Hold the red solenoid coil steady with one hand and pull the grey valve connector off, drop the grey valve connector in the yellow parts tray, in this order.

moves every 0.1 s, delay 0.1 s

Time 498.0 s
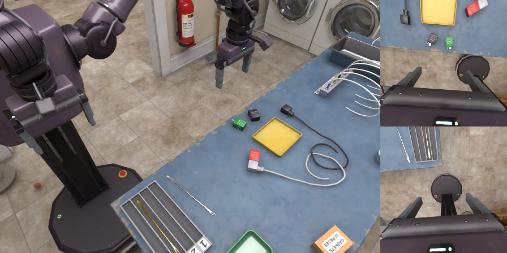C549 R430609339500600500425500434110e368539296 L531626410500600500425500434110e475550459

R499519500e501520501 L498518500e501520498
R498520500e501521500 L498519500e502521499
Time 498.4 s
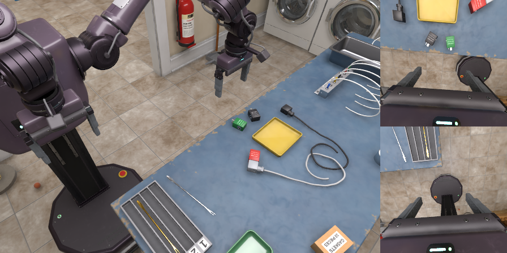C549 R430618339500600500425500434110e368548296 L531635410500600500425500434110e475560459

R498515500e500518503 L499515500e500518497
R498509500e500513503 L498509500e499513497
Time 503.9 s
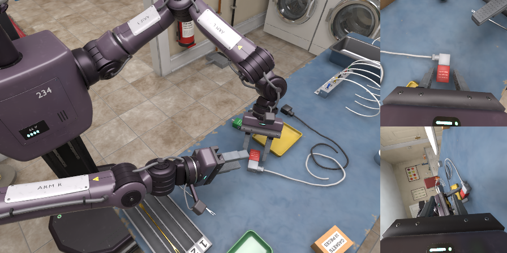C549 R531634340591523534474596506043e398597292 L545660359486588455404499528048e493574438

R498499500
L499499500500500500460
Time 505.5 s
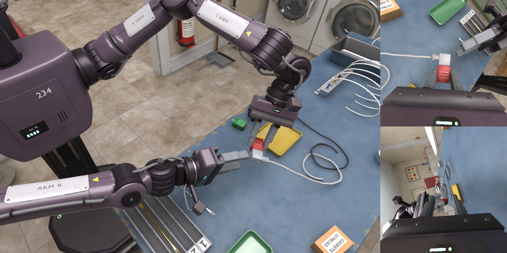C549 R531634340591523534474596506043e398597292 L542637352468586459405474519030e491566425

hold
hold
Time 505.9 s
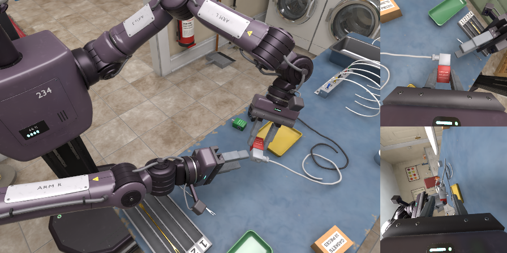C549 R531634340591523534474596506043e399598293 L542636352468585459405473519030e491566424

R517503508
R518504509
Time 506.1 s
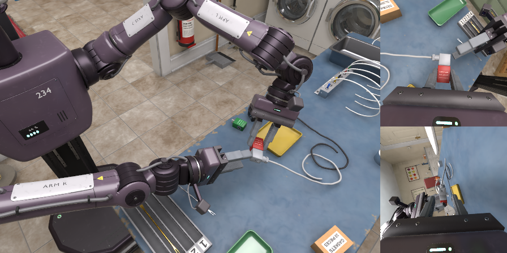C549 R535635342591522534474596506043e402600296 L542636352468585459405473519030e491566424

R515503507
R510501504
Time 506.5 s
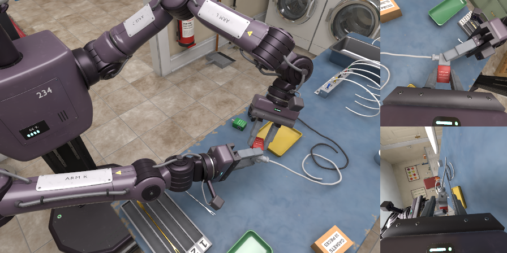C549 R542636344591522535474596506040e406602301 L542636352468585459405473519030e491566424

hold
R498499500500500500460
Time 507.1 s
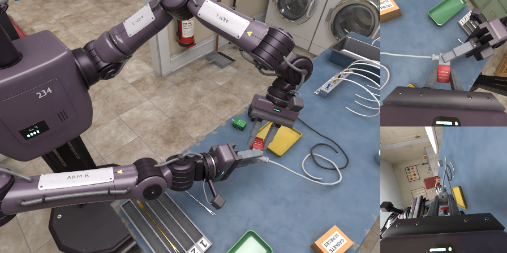C549 R542636344591522534474596506021e406602301 L542637352468585459405473519030e491566424

R497500495
R496500490
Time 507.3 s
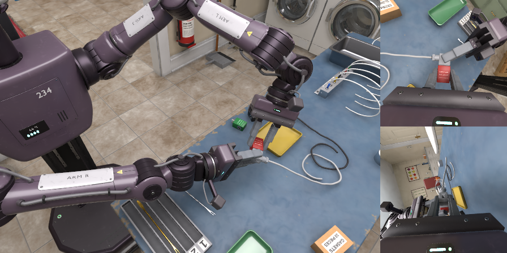C549 R542636344591522535475597506021e406602301 L542637352468585459405473519030e491566424

R496500486
R496500482
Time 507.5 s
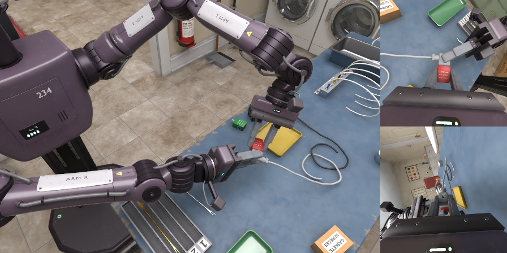C549 R541636343591522536475597506021e406602300 L541637351468585459405473519030e491566424

R495500479
R495501476
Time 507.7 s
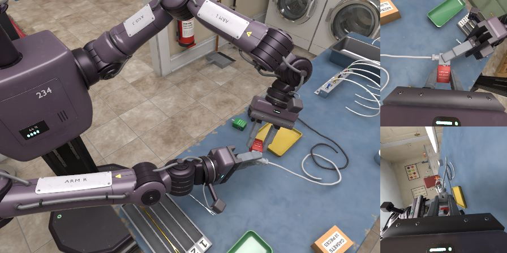C549 R541636342590521537475597506021e405602300 L541636350467585458406474520030e491567424

R495501475
R495497489
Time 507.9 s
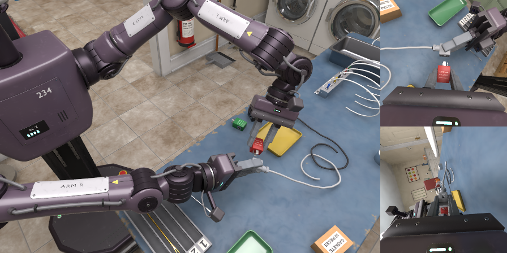C549 R540637336591522535474596506021e404602297 L542636352468585459405473519030e491566424

R497498495
hold
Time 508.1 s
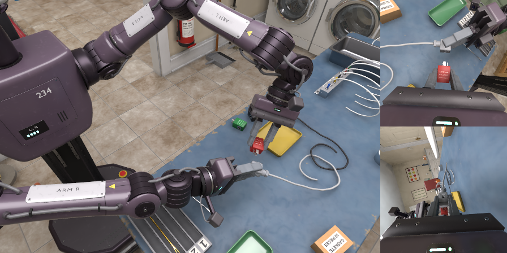C549 R540637334591522534474596506021e403602297 L542636352468585459405474519030e491566424

hold
hold
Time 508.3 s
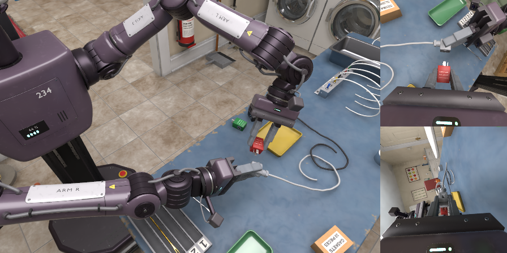C549 R540637335591522534474596506021e403602297 L542636352468585459405473519030e491566424

R499498502 L499505503499501497500
R500498506501500500500 L501513506498502494500
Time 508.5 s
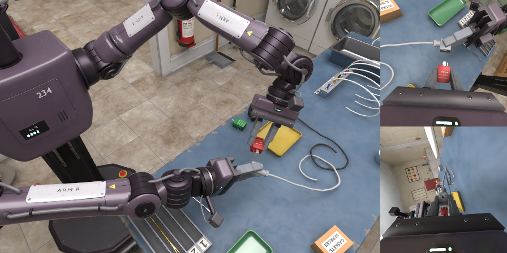C549 R540637335591522535474596506021e403602297 L542638352469586459405475520030e491566425

R501498510 L503520509497503490500
R501499511501500500500 L504525511497504488500
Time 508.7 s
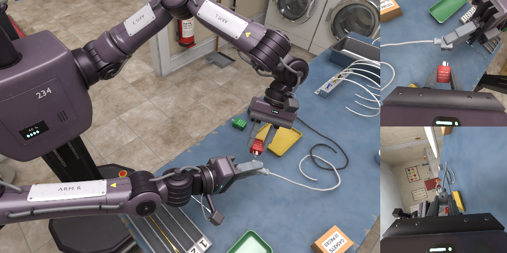C549 R541636337591522535474596507021e404602298 L543642354474587458404482522030e491568429

R501499511 L503526511497504488500
R501498511502500500500 L503525510497504490500
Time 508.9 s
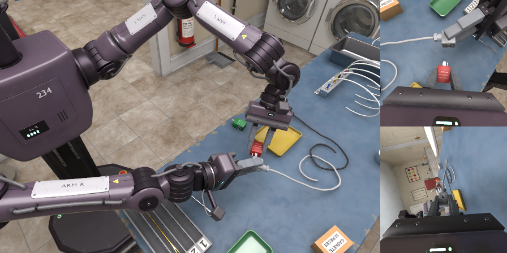C549 R541637339591522535474596507021e405602299 L544649357481588456404492526030e491570434

R500498510 L501522507498503493500
R500499508 L500519504499501496500
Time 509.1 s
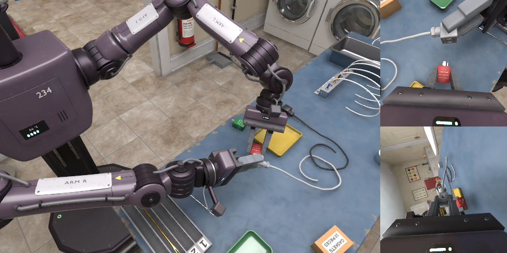C549 R542636342591522535474596509021e406603300 L545654358484588455404497528030e492572437

R500499506 L499515501
R499499505501500500500 L498512500500500499516
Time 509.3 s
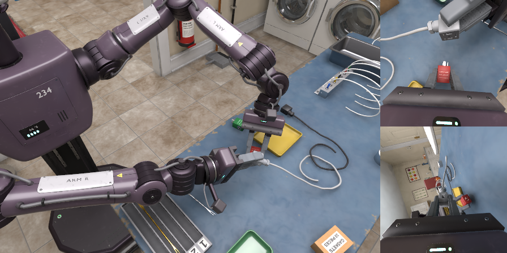C549 R542636343591522535474596509021e406603301 L545658359486588455404499528030e493573437

L498506501
hold
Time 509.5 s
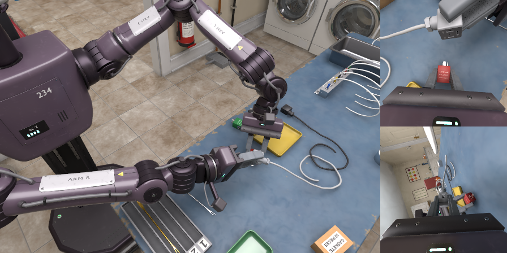C549 R542637344591522535473596510021e406603301 L545660359486588455404499528030e493574438

hold
hold
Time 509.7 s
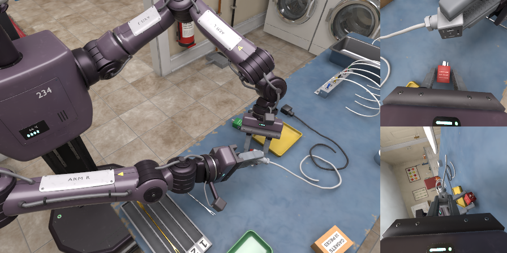C549 R542636344591522535474596510021e406603301 L545660359486588455404499528046e493574438

L499499500
L499498500
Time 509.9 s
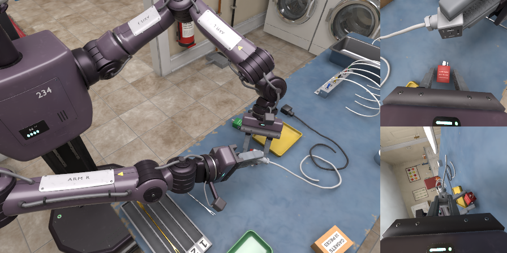C549 R542636344591522535474596510021e406603301 L545660359486588455404499528046e493574438

L498490500
L498480500500501499500
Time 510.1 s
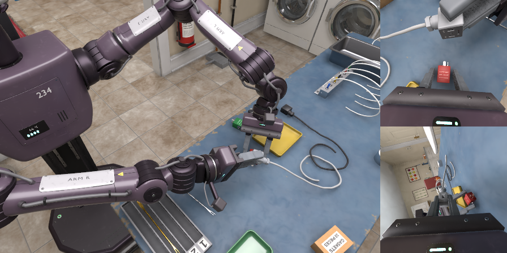C549 R542637344591522535473596510021e406603301 L545658359486588455404499528046e493574438

L498474499498505498500
L499474496497510496500
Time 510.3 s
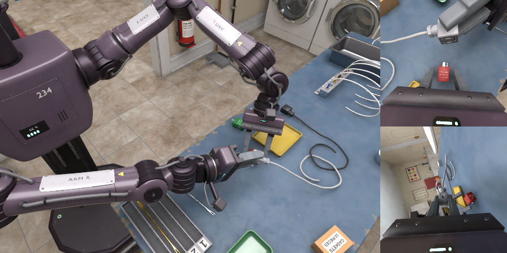C549 R542636344591522535474596510021e406603301 L545653358486588454405501532046e491572438

L501478495496513494500
R499499500 L501482494495515494500
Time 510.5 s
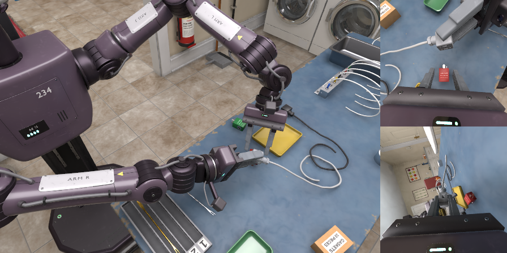C549 R542636344591521535474596510021e406603301 L546648357485587453409506541046e490570437

L501484494495516494500
L501484494495516493500
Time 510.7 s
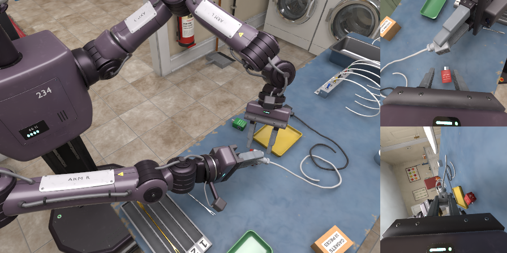C549 R542636344591522535474596510021e407603301 L546644356483586452415512551046e490568435

L500484494495516493500
L500484494495516493500
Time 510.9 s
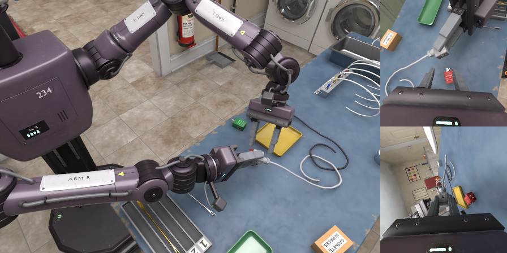C549 R542636344591522535473596510021e407603301 L547641354481585451423519561046e490567434

L501486494495515493500
L501487494495515494500
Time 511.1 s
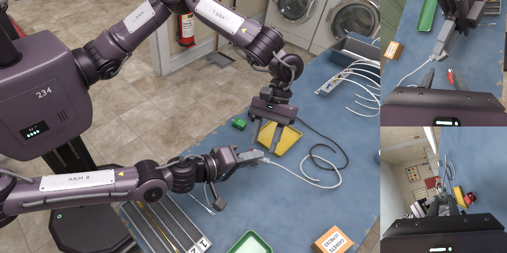C549 R542636344591522535474596510021e407603301 L547638353480584450432525569046e489566432

L501489494495516494500
L501490494494516493500
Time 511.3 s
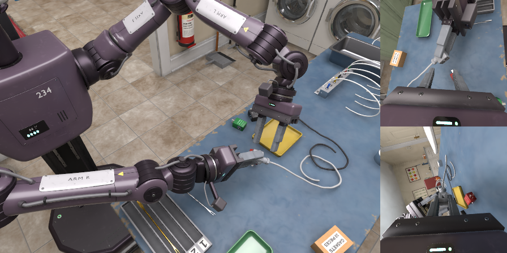C549 R542636344591522535474596510021e407603301 L548636351477583449442531576046e490566430

L501490494494515493500
L500491495495515494500
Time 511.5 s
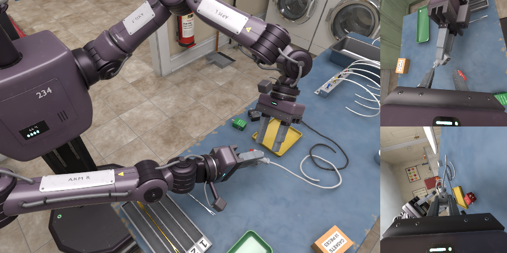C549 R542636344591522535474596510021e407603301 L548634350476582448453537580046e490566429

L500493494495516493500
L501494494495516493500
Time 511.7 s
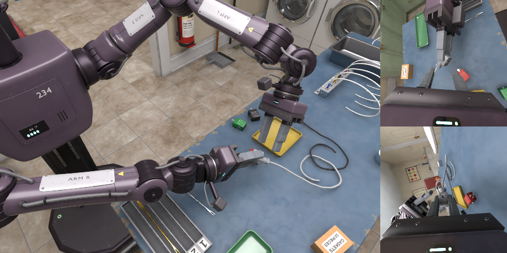C549 R542636344591522535474596510021e407603301 L549632349473581448466542584046e490566427

L501496494495515494500
L501497495495515494500
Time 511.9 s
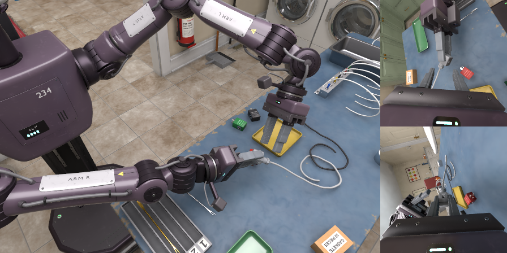C549 R542636344591522535474596510021e407603301 L549632347471581449478547586046e491566425

L500497495495514494500
L499498496496511495500
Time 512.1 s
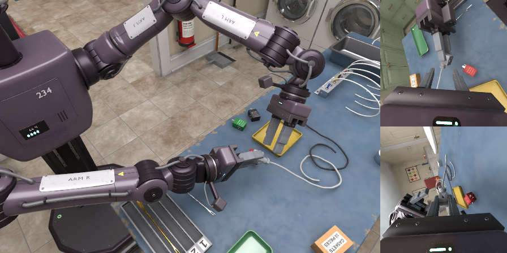C549 R542636344591522535474596510021e407603301 L550631346469580449490550586046e492567423

L499498497497508496500
L499498498498506497500
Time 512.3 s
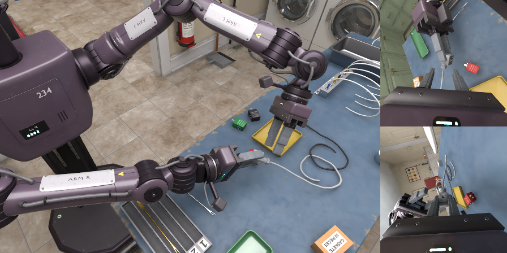C549 R542636344591522535474596510021e407603301 L550631345468580449497553585046e492568422

hold
L498499500
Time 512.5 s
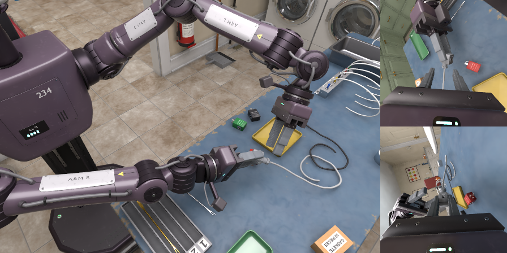C549 R542636344591522535474596510021e407603301 L550631345467580450500553585046e493568421

hold
hold
L496505497499500500496
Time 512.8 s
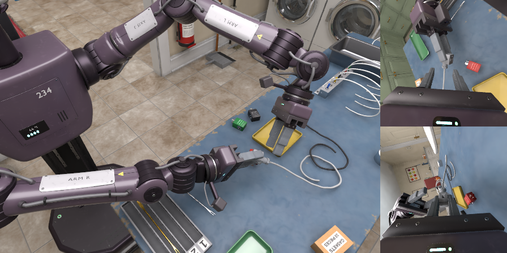C549 R542636344591522535474596510021e407603301 L550631345467580450500553585046e493568421

L494511494499500500494
L493514492500500500500
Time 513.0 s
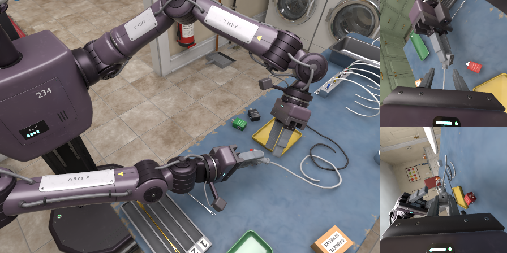C549 R542636344591522535474596510021e407603301 L549634344467580449500554584040e493569421

L492515491
L493512492
